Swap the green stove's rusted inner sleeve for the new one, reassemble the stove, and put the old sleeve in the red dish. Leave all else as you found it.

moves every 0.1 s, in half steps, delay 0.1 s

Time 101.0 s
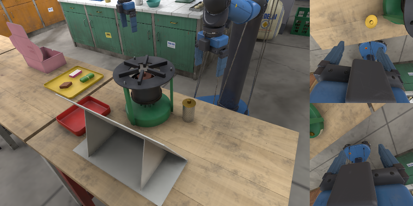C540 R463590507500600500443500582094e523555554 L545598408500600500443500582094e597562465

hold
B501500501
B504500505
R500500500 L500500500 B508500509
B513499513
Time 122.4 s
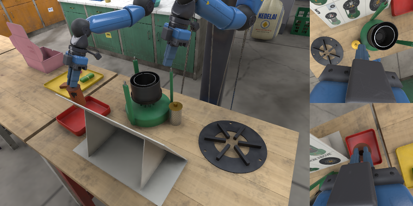C540 R407614418466587464427500568014e485560495 L506589405470594483453500588000e585569455

L521548492496526506508
L526560489497532508513
L527568491498534510500
L526570494498534510521
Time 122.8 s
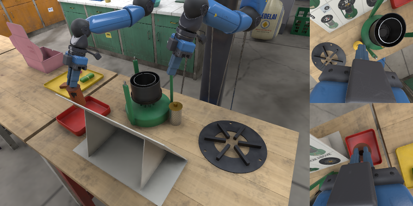C540 R407614418466587463427500568014e485560495 L510600404463592488469500595000e592571457

L523572497498536510500
L520570499498536510507
L519570502499534512500
L516560505500528509508
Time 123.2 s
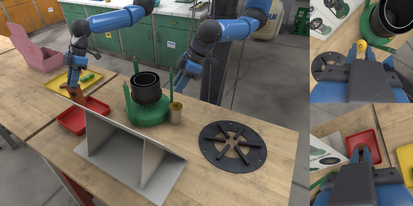C540 R407614418466587464427500568014e485560495 L515615403455589498496500600028e599573459

L512544505501520506500
L508526503499512503500
L504510500498506501500
L501502502500502500500
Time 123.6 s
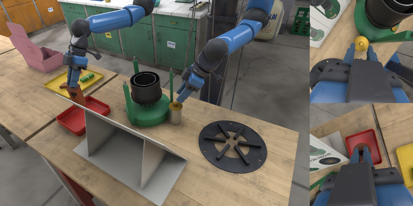C540 R407614418466587464427500568014e485560495 L518626403450587506512500599036e600573460

hold
hold
L496506500
L491512500
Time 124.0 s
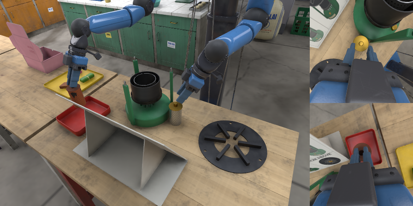C540 R407614418466587464427500568014e485560495 L518626404450587507513500599036e600573459

L487522502
L484528504
L482526505
L486522503
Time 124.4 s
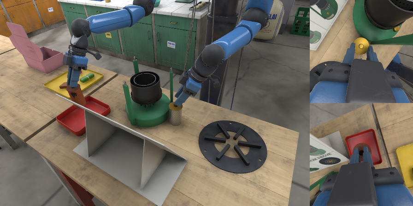C540 R407614418466587464427500568014e485560495 L515631404450587507513500599036e599572458

L492516502
L496508502
L498502501
hold
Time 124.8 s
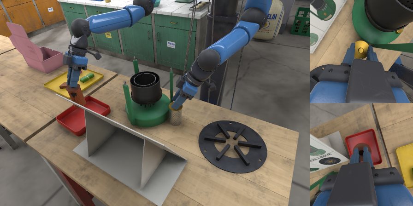C540 R407614418466587464427500568014e485560495 L513635404450587507513500599036e597572457

hold
L500500500500500500464
hold
hold
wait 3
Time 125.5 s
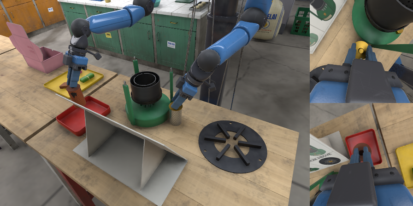C540 R407614418466587464427500568014e485560495 L513635404450587507513500599024e597572457

hold
hold
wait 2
L501488502
L500472500
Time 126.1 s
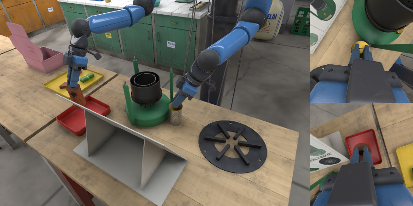C540 R407614418466587464427500568014e485560495 L513635404450587507513500599015e597572457

L499450498500496500500
L500428496500494500500
L499410494500492500500
L494398492500490500500
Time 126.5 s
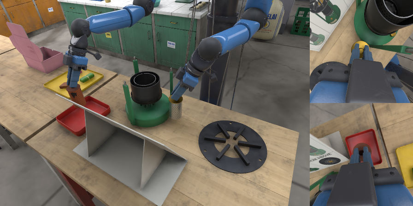C540 R407614418466587464427500568014e485560495 L513622404450587505510500600015e598572458

L487394496499490498500
L482396500499488498500
L474400506500488500500
L465406515500488500500
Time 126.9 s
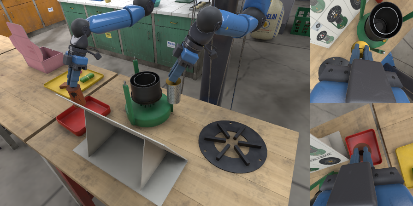C540 R407614418466587464427500568014e485560495 L510599403451587500501501600015e595571456

L455416527500486500500
L443428538500484500500
L434448547500486500500
L428470552501488502500
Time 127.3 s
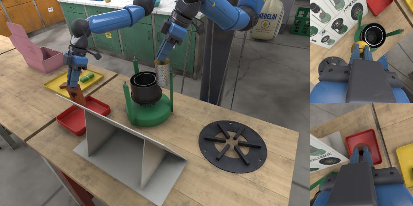C540 R407614418466587464427500568014e485560495 L499582410451587494490501599015e587569454

L429492554501488502500
L438508549501490502500
L457516535501494502500
L479518520499496503500
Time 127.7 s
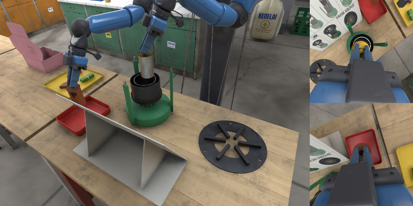C540 R407614418466587464427500568014e485560495 L484582421452587491482500598015e578566456

L493510508
hold
hold
hold
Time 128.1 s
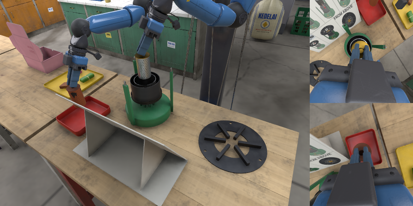C540 R407614418466587464427500568014e485560495 L482584422451587490481500598015e578566457

L500508500
L500520500
L500536500
L500550500502500499500
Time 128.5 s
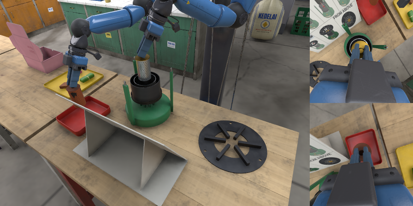C540 R407614418466587464427500568014e485560495 L482587422451587490481500598015e578567458

L500558500
L500560500
L503554501
L503542501
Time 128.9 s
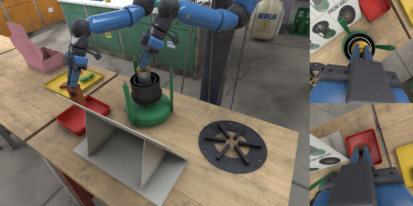C540 R407614418466587464427500568014e485560495 L482600422451587491481500598015e581568459

L501530502
L501522502
L501514502
L500508500
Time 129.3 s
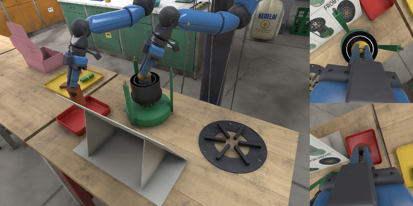C540 R407614418466587464427500568014e485560495 L482607422451587491481500598015e583569460

hold
hold
L502500499500500500521
hold
hold
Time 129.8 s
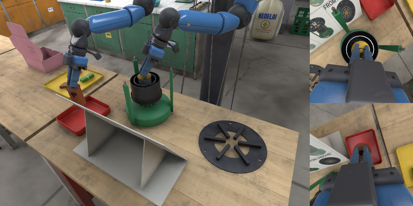C540 R407614418466587464427500568014e485560495 L482607422451587491481500598015e583569460

hold
L501500502
hold
L501498502
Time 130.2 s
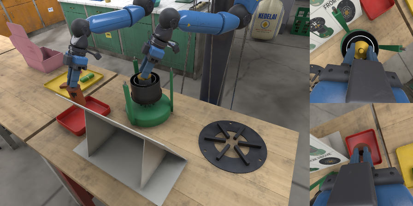C540 R407614418466587464427500568014e485560495 L482607422451587491481500598036e583569460

L504490500
L513484498499498498500
L526480489499496498500
L538480474501492497500
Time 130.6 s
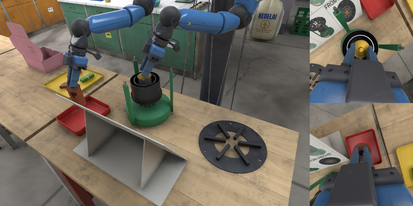C540 R407614418466587464427500568014e485560495 L483606422452587490480500598036e584569460

L553488453503484496500
L564498436502478495500
L571506428501476493500
L571510424503476492508
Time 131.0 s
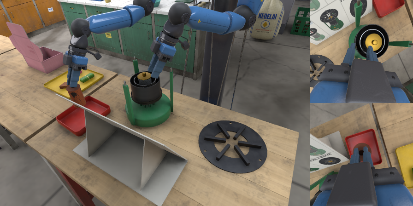C540 R407614418466587463427500568014e485560495 L494603413455588486470500595036e588570459

L576516428503474492500
L580522433503472492516
L584530440503472492500
L587534447504472491523
